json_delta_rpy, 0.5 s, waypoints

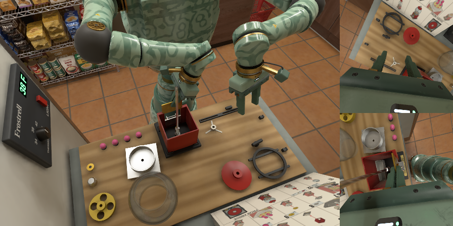R 368 -121 183, 0 -42 -91, -100 1 0, 3. L 513 73 259, 30 9 -95, 29 -96 0, 51. Base. Camera 788 -261 792, -53 15 -84, 34 94 -4

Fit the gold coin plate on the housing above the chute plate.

{"right": {"position": {"x": 0.1, "y": 0.1, "z": -41.6}, "rotation": {"roll": 0.0, "pitch": -0.1, "yaw": 0.0}, "grip": 0.00}, "base": {"forward": 0.1, "left": -0.1, "turn_left": 0.0}}
